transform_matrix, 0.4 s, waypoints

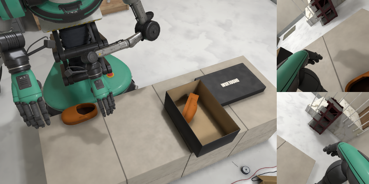R 540 -193 369, 0 0 -100, 100 1 0, 96, tips 15 -12 123, 21 106 124, 4 106 125, -13 107 122, -28 104 102. L 413 2 117, 1 -3 -100, -99 -10 0, 96, tips 15 12 123, 21 -106 124, 4 -106 125, -13 -107 122, -28 -104 102. Camera 1048 -70 985, -57 23 -78, 38 92 0
right matrix: -0.009 1.000 0.001 0.540 1.000 0.009 -0.004 -0.193 -0.005 0.001 -1.000 0.369; gripper: 0.096; thumb: 0.015 -0.012 0.123; index: 0.021 0.106 0.124; middle: 0.004 0.106 0.125; ring: -0.013 0.107 0.122; little: -0.028 0.104 0.102
left matrix: 0.100 -0.995 0.007 0.413 -0.995 -0.100 -0.028 0.002 0.029 -0.004 -1.000 0.117; gripper: 0.096; thumb: 0.015 0.012 0.123; index: 0.021 -0.106 0.124; middle: 0.004 -0.106 0.125; ring: -0.013 -0.107 0.122; little: -0.028 -0.104 0.102

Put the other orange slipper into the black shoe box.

right matrix: -0.009 1.000 0.002 0.540 1.000 0.009 -0.004 -0.193 -0.004 0.002 -1.000 0.369
left matrix: -0.094 -0.996 0.003 0.363 -0.996 0.094 0.005 -0.110 -0.005 -0.003 -1.000 0.085; ring: -0.013 -0.106 0.122; little: -0.028 -0.104 0.103
